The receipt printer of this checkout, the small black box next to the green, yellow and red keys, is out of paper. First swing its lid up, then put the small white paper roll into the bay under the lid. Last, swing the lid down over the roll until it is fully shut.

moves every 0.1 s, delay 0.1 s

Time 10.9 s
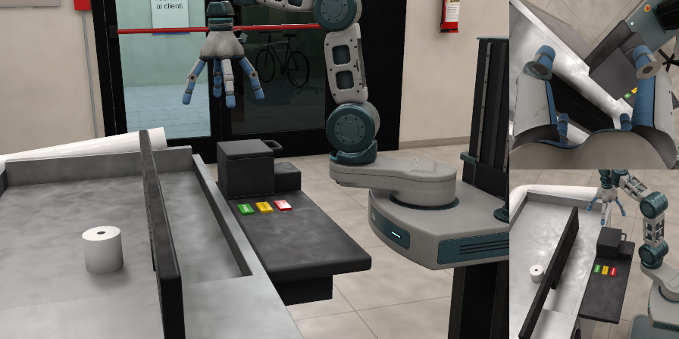C517 R480551577500600500524500403161t500407658i593500658m500593658r407500658e547500555

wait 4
Rt500483491i499500499m500499499r501500499
Rt500472483i480500506m500480506
Rt500472482r502500500
Rt500481485i480500505m500480505r505500500
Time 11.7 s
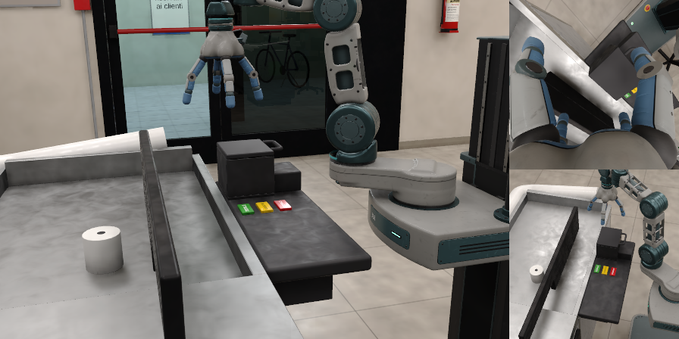C517 R480551577500600500524500403161t500387647i585500660m500585660r408500657e547500555

Ri480500503m500480503r506500501
Ri480500502m500480502r506500501
Rt500499499i480500501m500480501r507500501
Ri480500500m500480500r507500501
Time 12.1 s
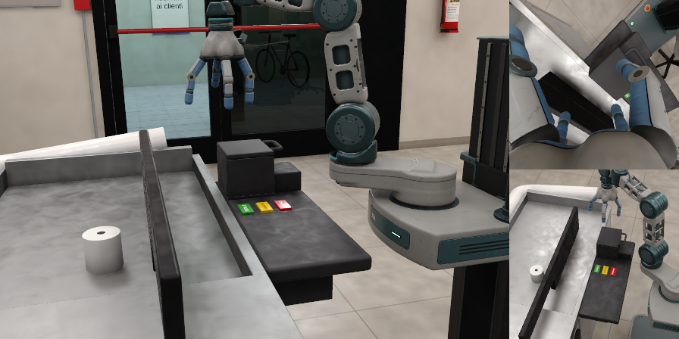C517 R480551577500600500524500403161t500374636i561500664m500561664r414500658e547500555

Ri480500499m500480499r506500500
Ri482500498m500480498r506500500
Ri486500498m500480497r506500500
Ri490500497m500481495r507500500
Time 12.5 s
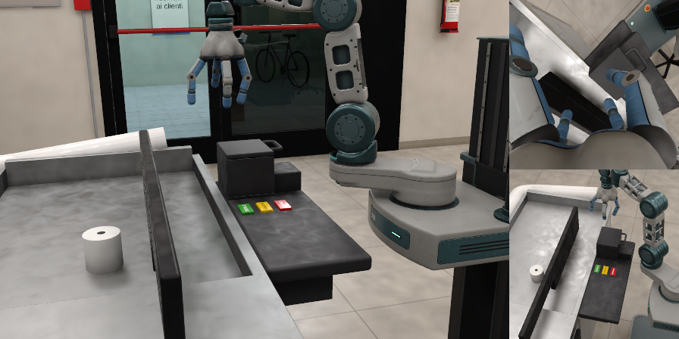C517 R480551577500600500524500403146t500374636i540500664m500539664r421500658e547500555

Ri493500497m500481494r506500499
Ri495500497m500481493r506500499
Ri495500497m500482492r505500499
Ri495500497m500483491e501497500
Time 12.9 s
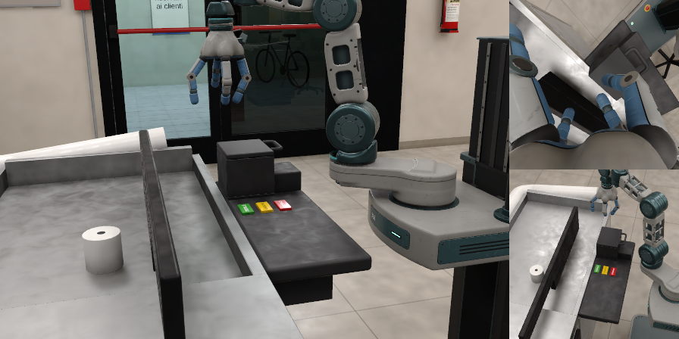C517 R480551577500600500524500403124t500374636i531500660m500517657r429500658e547500555

Rm500483490r502500500
Rm500484489e502492500
R500501500m500485488e502491499
Rm500486488e502489499
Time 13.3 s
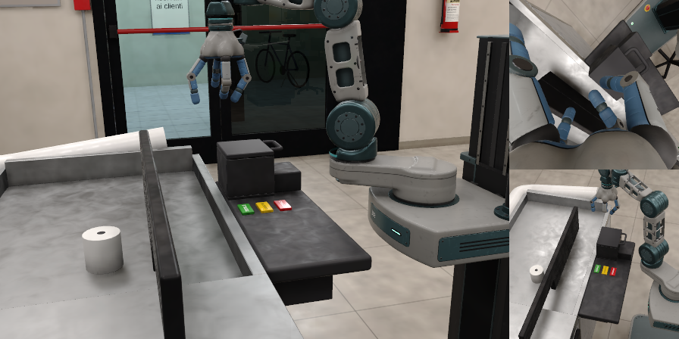C517 R480551577500600500524500403105t500374636i527500658m500497646r431500657e547499555

Rm500487488e502490500
Rm500490489e502489501
Rm500494491e502489500
Rm500496493e501489499
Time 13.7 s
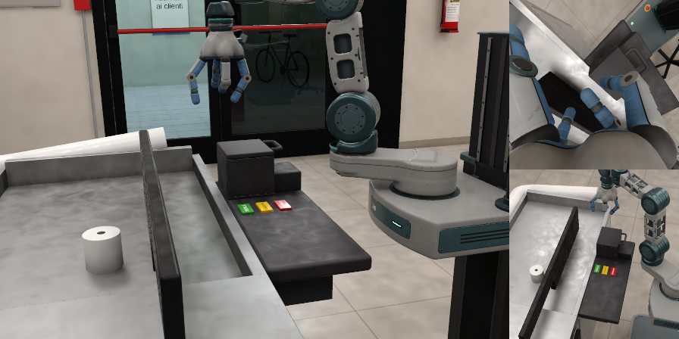C517 R480551577500600500524500403091t500374636i527500658m500483632r431500657e548494555

Rm500498494e501489500
Rm500498494e501490500
Rm500498494e501491500
Rm500499494e501491500
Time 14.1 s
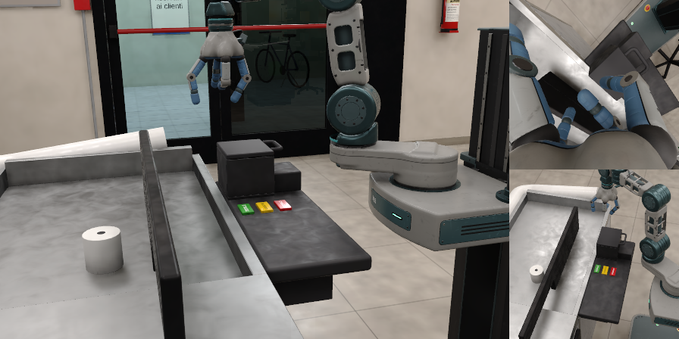C517 R480551577500600500524500403088t500374636i527500658m500480625r431500657e548490555

R500499500m500499494
Rm500499494e500494500
hold
hold
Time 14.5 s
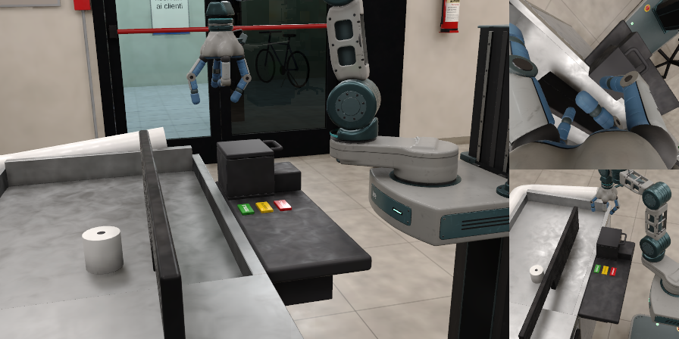C517 R480551577500600500524500403086t500374636i527500658m500479618r431500657e548487555

hold
hold
R506492500501500503500
R512484501503499507500
R520473502504499512500
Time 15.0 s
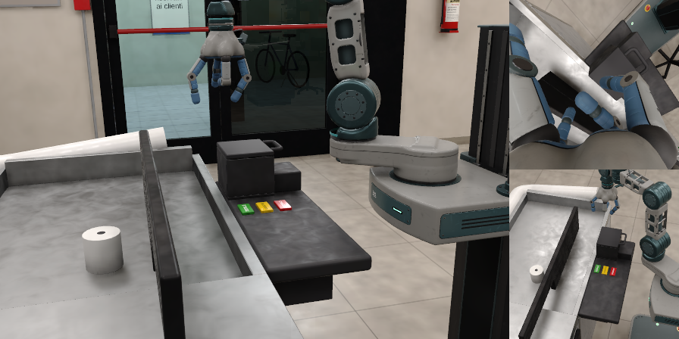C517 R480550577499600501524501403086t500374636i527500658m500479617r431500657e550486554

R524466502505499515500
R526461502504499517500
R524461501502500517500
R519467501498501515500
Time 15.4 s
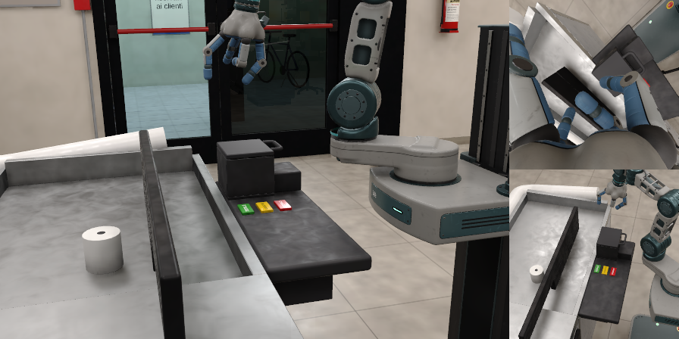C517 R489537577478597508524513404086t500374636i527500658m500479617r431500657e570487549

R513476500494502512500
R508491498490503507500
R506507495487503502500
R507526492484503499500
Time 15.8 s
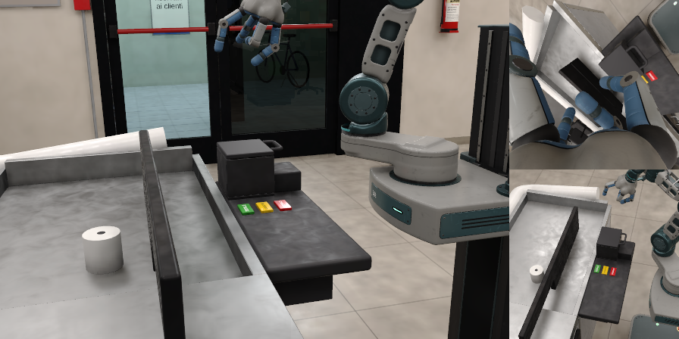C517 R495526577461592504518512403086t500374636i527500658m500479617r431500657e587489563

R511540491482503498500
R516548492483502497500
R519550494485501498500
R523550496488501499500
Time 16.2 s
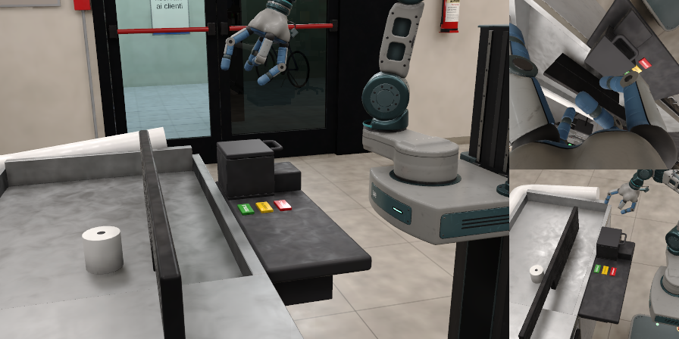C517 R499540573462591486514491401086t500374636i527500658m500479617r431500657e593487573

R526548497490501499500
R527545497492500500500
R526541497494500501500
R522531498496500501500
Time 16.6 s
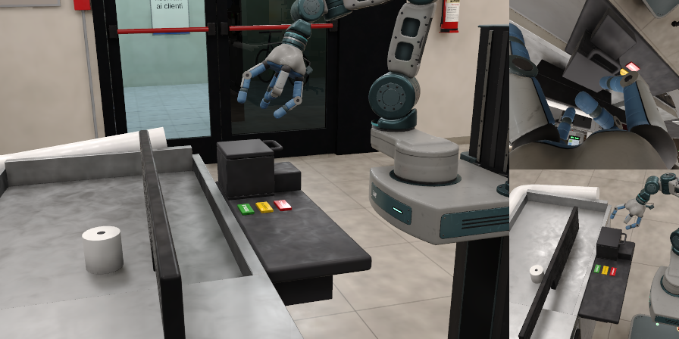C517 R509560571461588473514476404086t500374636i527500658m500479617r431500657e600487572

R516521499e508498501
R508511500499500500500e504497503
hold
hold
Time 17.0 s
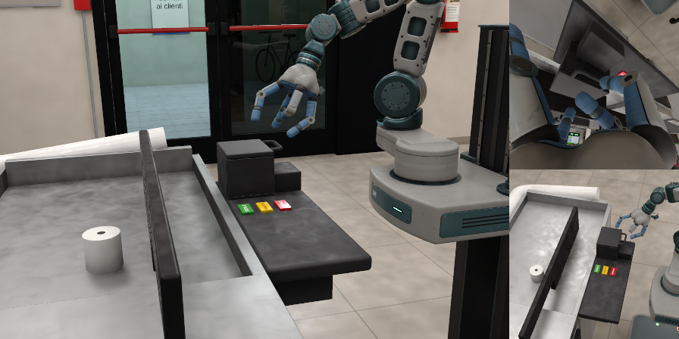C517 R516570570460586469514472405086t500374636i527500658m500479617r431500657e604487572

hold
R500509500
R500519500e494497508
R498524499e489496512
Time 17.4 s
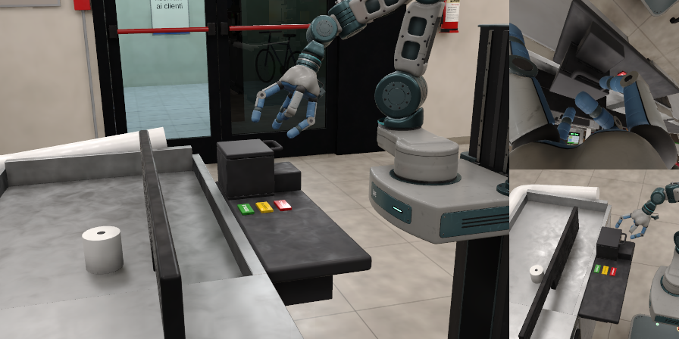C517 R516571570460586469514472405086t500374636i527500658m500479617r431500657e603487572

R495524499e485497512
R490521497e481498510
R486516496e479499509
R482510495e479500507
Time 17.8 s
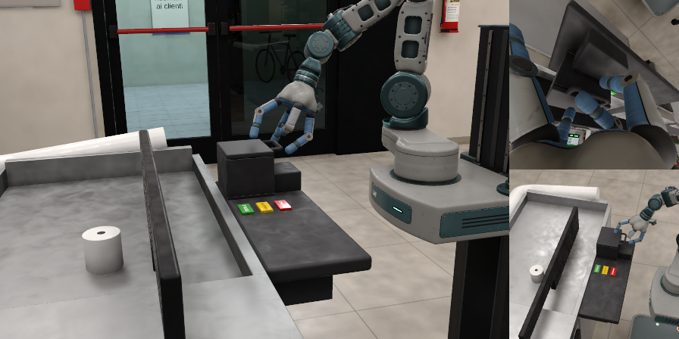C517 R514581569460586469514472405086t500374636i527500658m500479617r431500657e597485577

R481506495e481501505
R483501494e486501503
R488498496
R493495497m500503506r501500500
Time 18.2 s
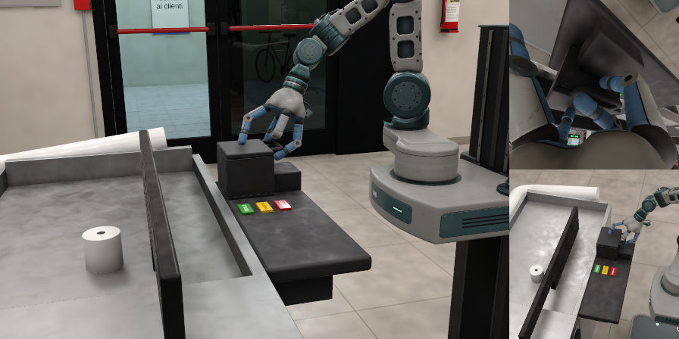C517 R507584568460586469514472405085t500374636i527500658m500477613r431500657e589486580

R498491499501500500500m500504508
R500488500m500502504
R500486499502499501500m500500499
R498481498503498501500i494500498m500498497
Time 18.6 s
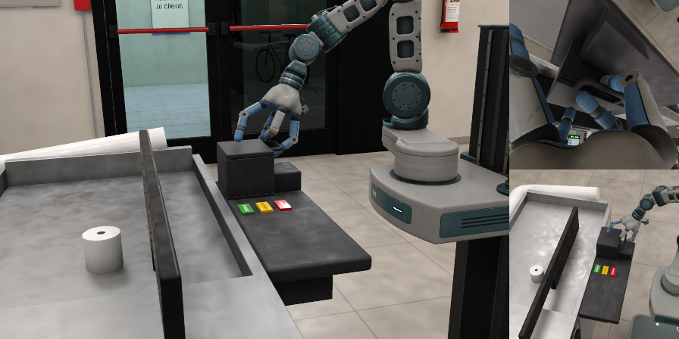C517 R505581567460587470514473405088t500374636i530500659m500480620r432500657e590486580

R497473497504497500500i487500495
R495466497506497499500i488500495m500499498
R490459495507496499500i490500495
R485457493507495500500i494500497
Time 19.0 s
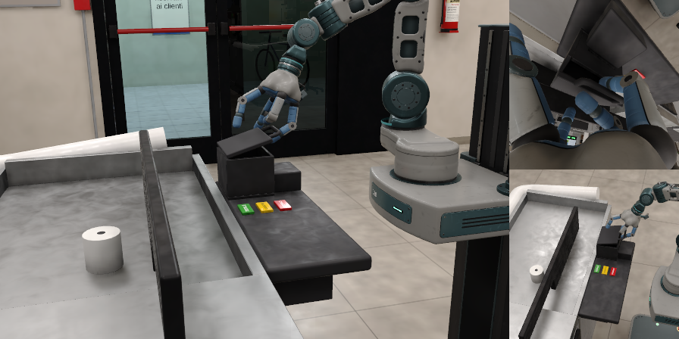C517 R504570567461588474517479404086t500374636i524500656m500479617r432500657e594485578

R480460492508495500500i500500501
R473465490508495499500i508500504
R468470487508495499500i513500505
R462475486508495499500i516500505
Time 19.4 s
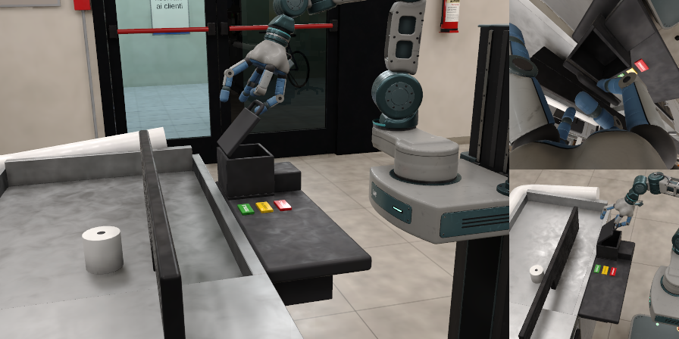C517 R496554564463591481524490403086t500374636i522500656m500479616r432500657e590485577

R459480485508495500500i515500504
R458487484508495500500i507500502
R461494485507496500500i496500499
R468500488505497500500i492500498
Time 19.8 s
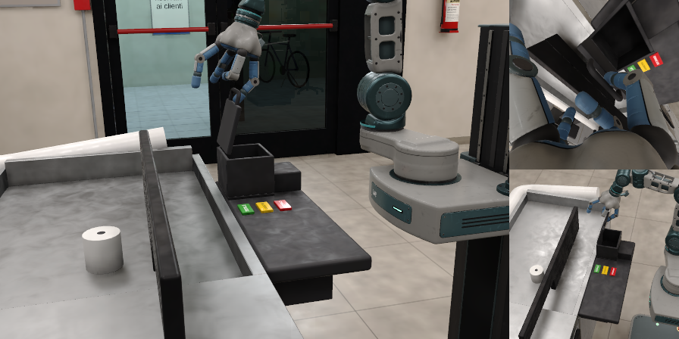C517 R479544559466593489531500405086t500374636i537500661m500479616r432500657e573486574

R478503492504498500500
R490502497i496500499
R496501499i496500499
hold
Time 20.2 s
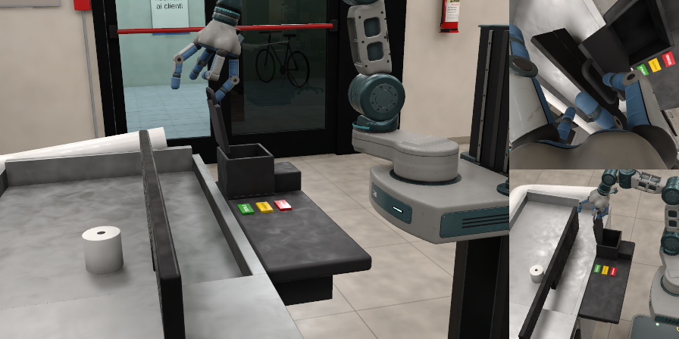C517 R470544556468594494534505406086t500374636i534500660m500479616r432500657e562486570

hold
Rt500509507i515500501r510500500
Rt500525518
Rt500525517i517500502
Rt500526514i518500501
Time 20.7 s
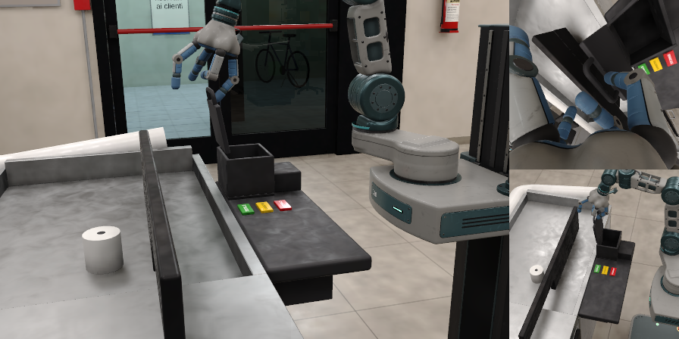C517 R469544556467594494534506406077t500383643i541500660m500479616r438500658e562486570

Rt500519507i514500499
Rt500516504i509500497
Rt500514502i503500497
Rt500514501i499500498
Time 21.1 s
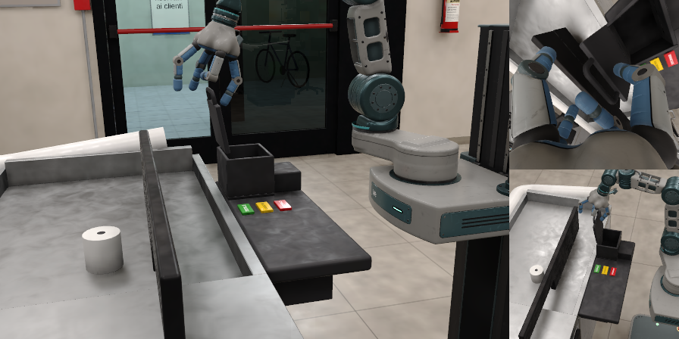C517 R469545556467594494534506406049t500411657i558500660m500479616r442500657e562486570

Rt500514500
Rt500512499i499500499
hold
hold
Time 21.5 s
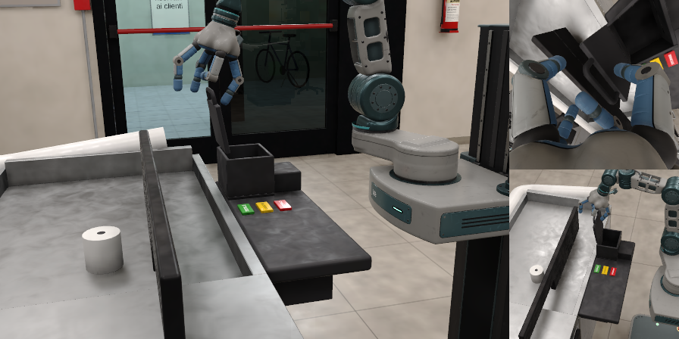C517 R469545556467594493534506406032t500428658i558500658m500479616r442500657e562486571

Rt500501500
R500495499500499500500
R500486498500498501500
R499478494501497502500
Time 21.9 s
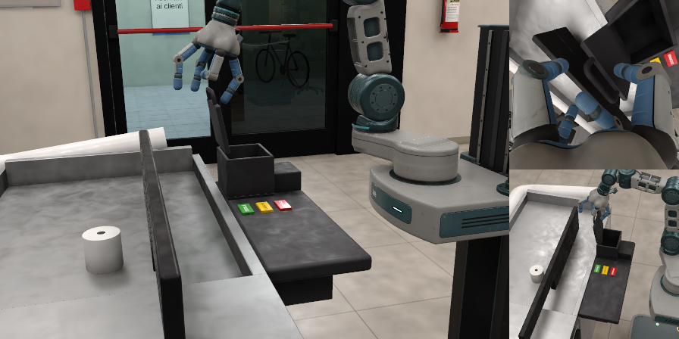C517 R469543556467594493535506407028t500432657i557500657m500479616r442500657e562486571

R497473487502495502500
R493474479503492502500
R487479472504489502500
R480488466505487502500
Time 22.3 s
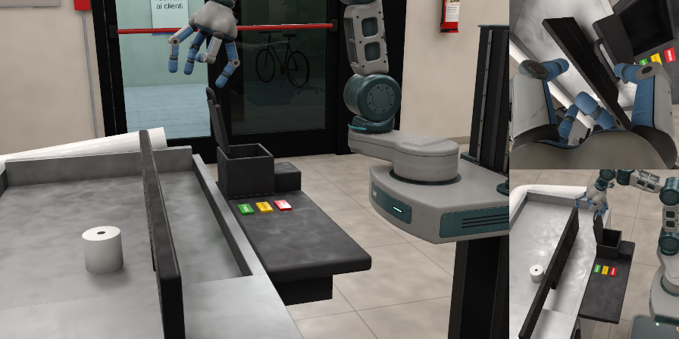C517 R467533550464593493543510410028t500432657i557500657m500479616r442500657e560486568

R473499459506486501500
R469509456506486500500
R468517457506487499500
R469523460505488498500e458514469
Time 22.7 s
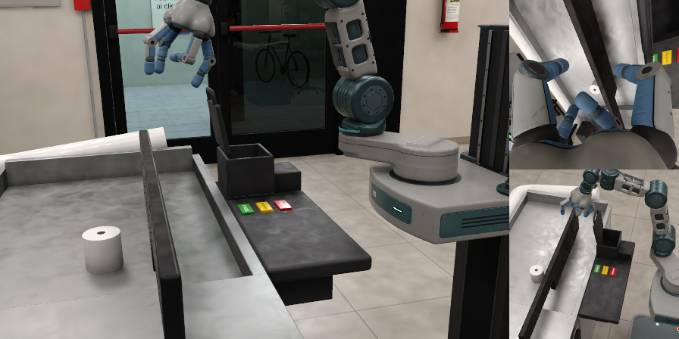C517 R455533533466594493560516422028t500432657i557500657m500479616r442500657e547488558

R470528461505488497500
R471532462505488497500
R473533462505489497500
R475535462505489497500
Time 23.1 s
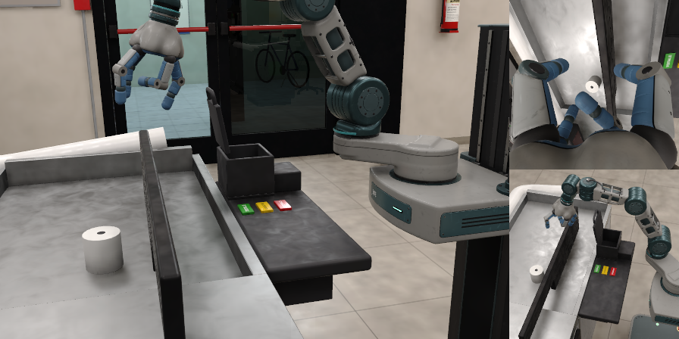C517 R442545517472596495574518435028t500432657i557500657m500479616r442500657e529495545

R478537464506488497500
R481539464506488497500
R484540463506488498500
R487542464505487498500
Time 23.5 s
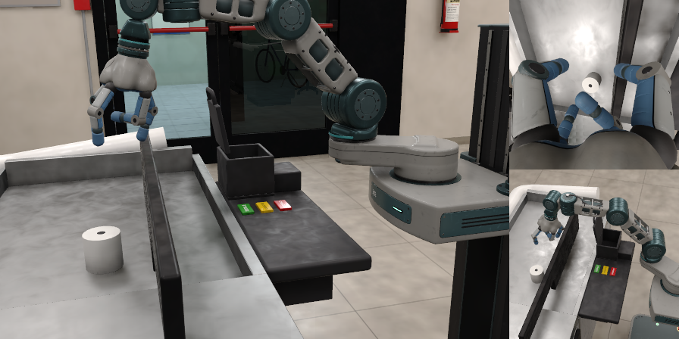C517 R432561503479598498585518451028t500432657i557500657m500479616r442500657e514503530

R490543465505487497500
R493544467505487497500
R495544469505487498500
R497538476504489499500
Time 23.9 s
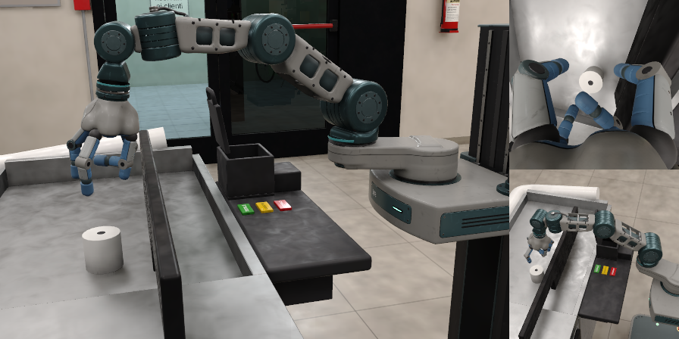C517 R428580488484599502594516469028t500432657i557500657m500479616r442500657e505514515

R498528484502493499500e494519487
R498516491501496500500e496513493
R499506496
hold
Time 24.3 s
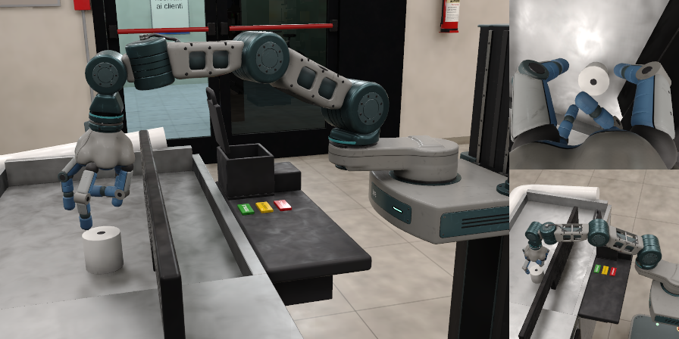C517 R427590482485599503597515479028t500432657i557500657m500479616r442500657e502522508

hold
R500500501
R500501500
R500507499
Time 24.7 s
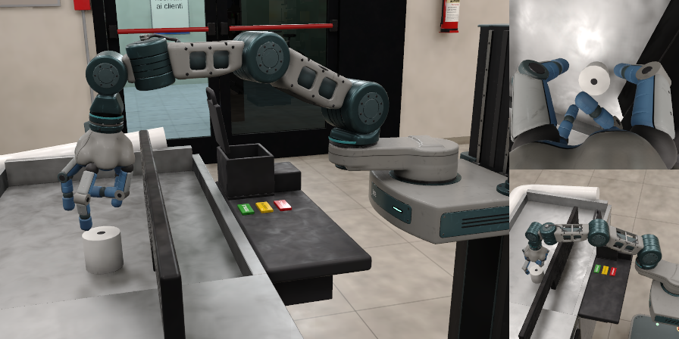C517 R427590482485599503597516479028t500432657i557500657m500479616r442500657e502522508

R499515499
R498522499
R497524500
R497521500
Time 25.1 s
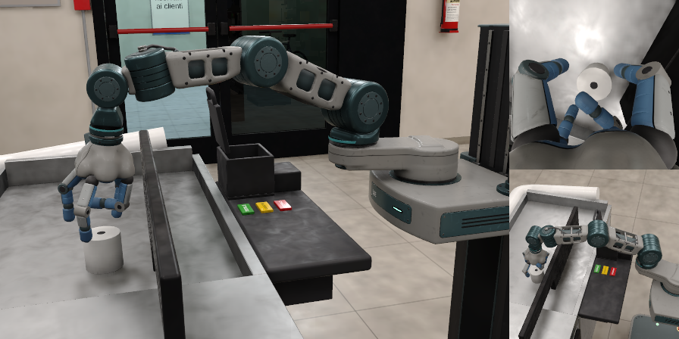C517 R426597482485599504597515479028t500432657i557500657m500479616r442500657e501524508

R497517500
R498510500
hold
hold
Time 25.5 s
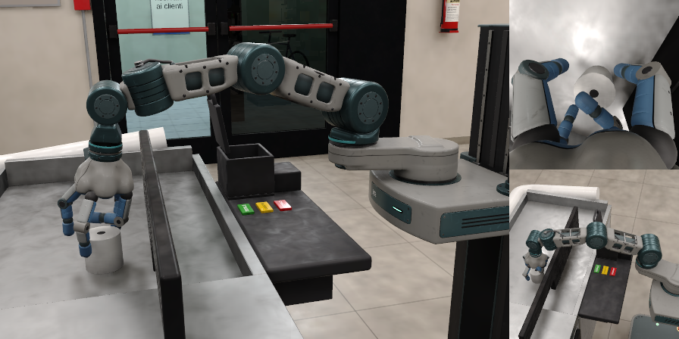C517 R425603482485599503597515479028t500432657i557500657m500479616r442500657e500528509

hold
Ri487500501r514500501
Ri493500503r507500503
Ri481500497r519500497
Ri481500496r519500496
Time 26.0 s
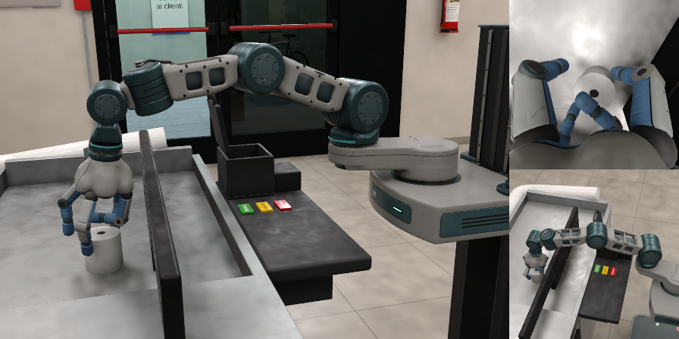C517 R425603482485599503597516479028t500432657i550500659m500479616r450500659e500528509

Ri481500496r519500496
Ri482500495r518500495
Ri482500495r518500495
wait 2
R503500504499500496500
R505500509498500492500
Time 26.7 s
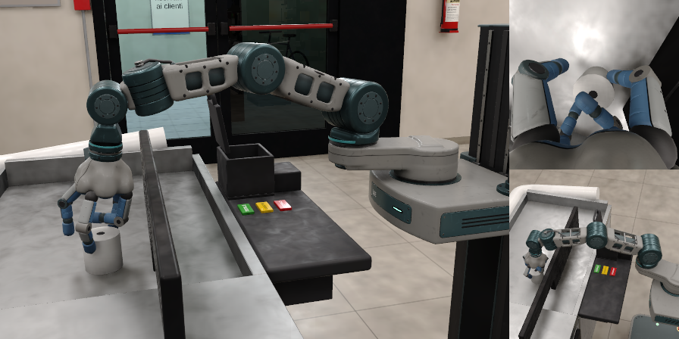C517 R425603482485599503597516479028t500432657i542500657m500479616r458500657e500528509

R507500514498500489500
R509500516498500487500
R508500514498500489500
R506499513499500492500
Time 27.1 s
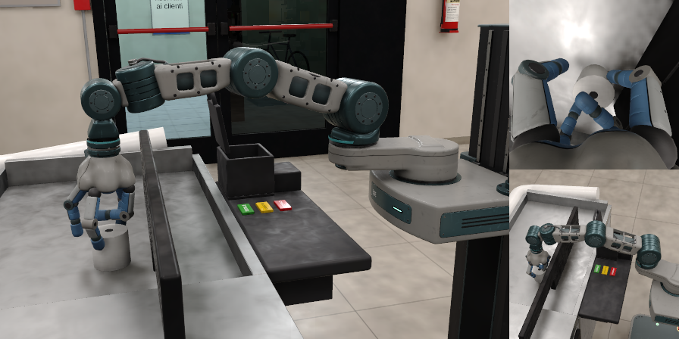C517 R429603486499600500598501479028t500432657i542500657m500479616r457500657e496531513

R504492509499501496500
R502483506499502500500
R499468504498505504500
R497457505497507507500e512472515
